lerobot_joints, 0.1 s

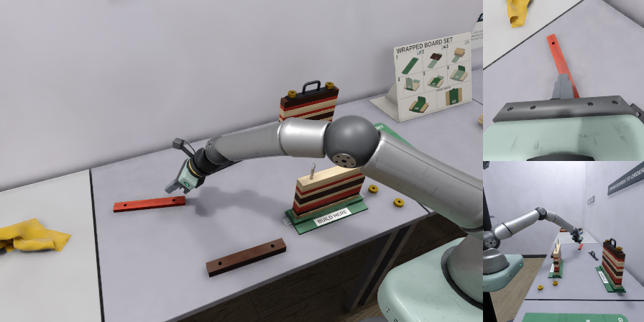R joints -50 63 -17 64 76 28 109, 610 585 74, 30 65 -70, 85 -51 -11, 0. Torso joints 509. Camera -69 631 777, 68 -28 -68, -39 -92 -1
{"j1.pos": -49.9, "j2.pos": 62.8, "j3.pos": -17.2, "j4.pos": 63.6, "j5.pos": 76.4, "j6.pos": 28.0, "j7.pos": 108.8, "grip.pos": 0, "t1.pos": 508.9}

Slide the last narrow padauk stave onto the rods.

{"j1.pos": -49.5, "j2.pos": 63.0, "j3.pos": -17.9, "j4.pos": 62.4, "j5.pos": 76.2, "j6.pos": 31.0, "j7.pos": 102.1, "grip.pos": 0, "t1.pos": 508.1}
